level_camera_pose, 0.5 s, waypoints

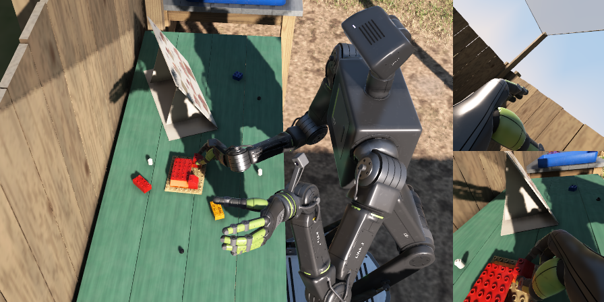R -70 1467 1286, -68 72 8, 11 -1 99, 15, tips 17 27 124, 16 67 125, 7 45 63, -10 43 56, -22 42 51. L 8 890 629, -98 -16 -11, -16 35 92, 96, tips 15 12 123, 21 -106 124, 4 -106 125, -13 -107 122, -28 -104 102. Base. Camera 1512, 1 74 67, 100 -2 0
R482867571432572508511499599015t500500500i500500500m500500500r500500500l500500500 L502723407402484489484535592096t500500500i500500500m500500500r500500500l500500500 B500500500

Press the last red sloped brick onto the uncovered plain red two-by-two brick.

R482867572432572508511499599000t500519494i502481494m500499500
